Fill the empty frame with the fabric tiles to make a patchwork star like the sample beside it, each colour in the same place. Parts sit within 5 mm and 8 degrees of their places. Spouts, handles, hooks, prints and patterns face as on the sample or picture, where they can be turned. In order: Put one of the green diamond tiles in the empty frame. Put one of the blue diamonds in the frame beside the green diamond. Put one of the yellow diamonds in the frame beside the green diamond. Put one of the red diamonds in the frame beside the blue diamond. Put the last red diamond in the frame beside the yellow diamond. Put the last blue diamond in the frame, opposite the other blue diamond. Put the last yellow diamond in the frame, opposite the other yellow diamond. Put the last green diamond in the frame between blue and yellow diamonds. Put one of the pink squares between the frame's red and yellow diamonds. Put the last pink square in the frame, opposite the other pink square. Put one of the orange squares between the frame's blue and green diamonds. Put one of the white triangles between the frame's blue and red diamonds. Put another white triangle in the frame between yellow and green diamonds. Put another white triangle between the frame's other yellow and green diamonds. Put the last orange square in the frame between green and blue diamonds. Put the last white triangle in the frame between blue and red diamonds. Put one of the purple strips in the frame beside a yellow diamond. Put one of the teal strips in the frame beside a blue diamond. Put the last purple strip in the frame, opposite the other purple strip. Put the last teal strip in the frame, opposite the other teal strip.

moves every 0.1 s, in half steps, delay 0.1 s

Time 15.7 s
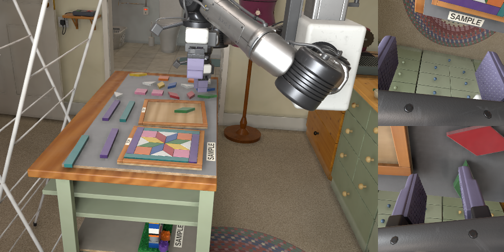C524 R519627626499600499470500595041e541588704 L507570487500600500501500600094e563556436

R535506608500480500500
R533510601500480500500
R529516592502480501500
R522518573502482501500
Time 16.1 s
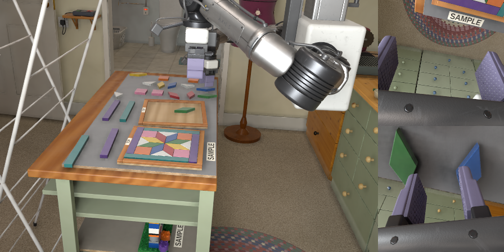C524 R525629647499600499457500590041e563584720 L507570487500600500501500600094e563556436

R516518551500486500500
R508514529500490500500
R503506511
hold
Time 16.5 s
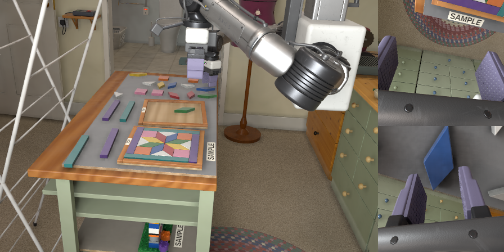C524 R528632654499600500450500586041e572583724 L507570487500600500501500600094e563556436

hold
R500500500
R500502500
R500514500
R500526500
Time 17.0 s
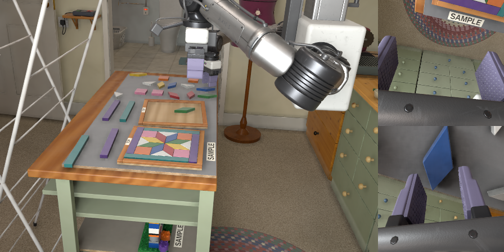C524 R527632654499600500450500586041e571584724 L507570487500600500501500600094e563556436

R500526500
R500520500
hold
R500504500
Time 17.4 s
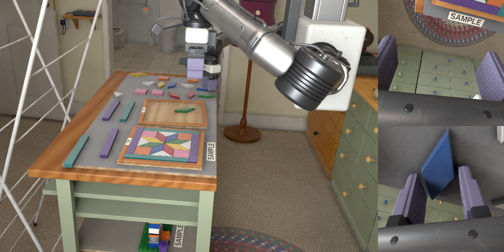C524 R528637654499600500450500587041e571585723 L507570487500600500501500600094e563556436

R500500500500502500500
hold
hold
R500500500500500500490
